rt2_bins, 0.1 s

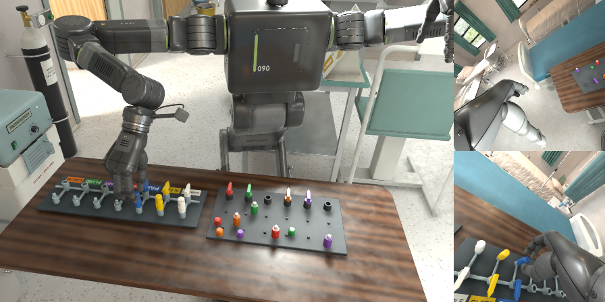R 430 -386 941, 0 0 -100, 89 -45 0, 17, tips 16 31 125, 24 64 125, 6 63 125, -10 42 57, -22 42 51. L 353 268 1226, 0 0 -100, -100 0 0, 96, tips 15 12 123, 21 -106 124, 4 -106 125, -13 -107 122, -28 -104 102. Base. Camera 1052 -239 1476, -82 8 -57, 9 100 0

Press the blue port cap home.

0 133 125 132 128 128 128 171 128 128 128 128 127 128 128 128 128 128 127 131 129 127 131 128 128 128 128 128 128 0 128 128 128 128 128 128 128 128 128 128 128 128 128 128 128 128 128 128
